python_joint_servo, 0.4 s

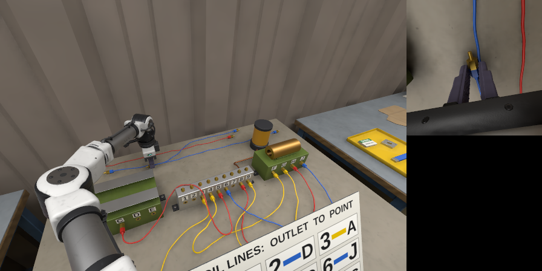R joints -29 91 102 65 -96 -79 -125, 882 -34 18, 0 1 -100, 100 -1 0, 15. Torso joints 675. Base. Camera 250 -32 630, 74 -30 -61, -37 -93 0
arm.servo_j([-0.499, 1.589, 1.788, 1.131, -1.676, -1.385, -2.183])
arm.gripper.move(0.015)
torso.move(0.675)
base.move(0.000, 0.000, 0.000)

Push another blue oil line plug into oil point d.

arm.servo_j([-0.507, 1.613, 1.766, 1.144, -1.686, -1.414, -2.186])
arm.gripper.move(0.000)
